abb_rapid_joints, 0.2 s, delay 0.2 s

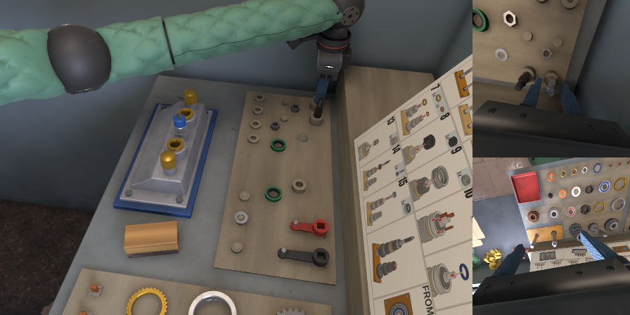R joints 109 43 -88 118 -71 96 -103, 633 -105 400, 0 0 -100, 0 100 0, 110. L joints 56 48 -28 46 50 -97 -24, 878 808 51, 0 0 -100, 12 99 0, 38. Torso joints 667. Base. Camera 710 112 601, -2 65 -76, 100 6 2
T_ROB_R: MoveAbsJ [108.6,42.6,-88.0,117.9,-71.4,96.2,-103.4], vmax, fine, tool0;
T_ROB_R: g_MoveTo 110.0;
T_ROB_L: MoveAbsJ [56.2,48.1,-28.2,46.0,49.9,-96.8,-24.1], vmax, fine, tool0;
T_ROB_L: g_MoveTo 37.5;
Set_torso [667.2];
Set_base [0.0,0.0,0.0];

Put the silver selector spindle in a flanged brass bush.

T_ROB_L: MoveAbsJ [56.2,48.1,-28.2,45.9,49.8,-96.7,-24.2], vmax, fine, tool0;
T_ROB_L: g_MoveTo 0.0;
Set_base [-0.1,0.0,0.0];
